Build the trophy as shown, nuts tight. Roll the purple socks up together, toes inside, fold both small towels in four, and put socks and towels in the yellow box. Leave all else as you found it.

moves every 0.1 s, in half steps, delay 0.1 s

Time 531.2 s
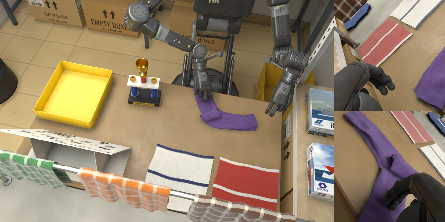C558 R544791459500600498525498403025t516527623i523567625m506567625r490541565l479539559e467711502 L610763423500600500541500591044t515483625i524424625m506424625r490460566l479461559e640766499

R467498495500474500500t499500500i500499500r500500497l501501498
R469498495500474500500t499497501l500500498
R470498493500476500500m500501501r499501498l500501498
R475498494500480500500t499497501
R479498495500484500500r500500501l500500501
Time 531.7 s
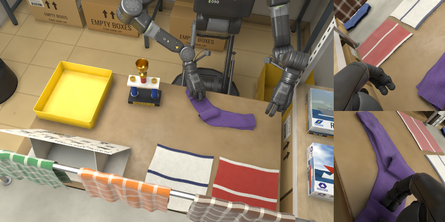C558 R536791458501600498546498411019t516530623i523565625m506564624r490541560l479540555e460706507 L610763423500600500541500591044t515483625i524424625m506424625r490460566l479461559e640766499

R487500496500488500500r500500502
R491500497500492500500t500498501i501500501r500500503l500499502
Rr500500502l500500502
hold
R498500502t499499500i500499500m500499500r500499501
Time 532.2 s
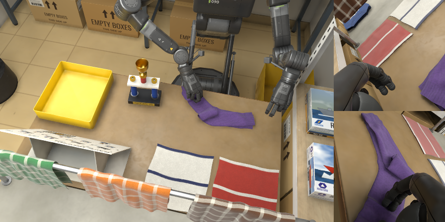C558 R533791456501600498554498416021t516529624i524565625m506565625r490541563l478539557e458703508 L610763423500600500541500591044t515483625i524424625m506424625r490460566l479461559e640766499

Rl501500501
Rr500500501
Rr500500501
hold
R500496502
R500488502
R501478504
R499468506l500500501
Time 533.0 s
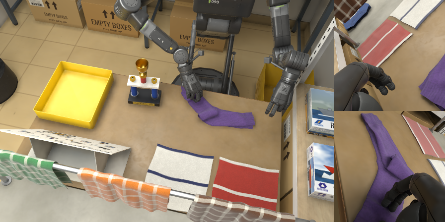C558 R532790456501600498554498416021t515528624i524564625m506564625r490540565l479540558e458703508 L610763423500600500541500591044t515483625i524424625m506424625r490460566l479461559e640766499

R494468511498500498500t500496500i500506500m500506500r500500501e486476514
R487476522495498495500e474490526
R481484531493498495500r500500501
R478492538491498493500
R474496541491498493500
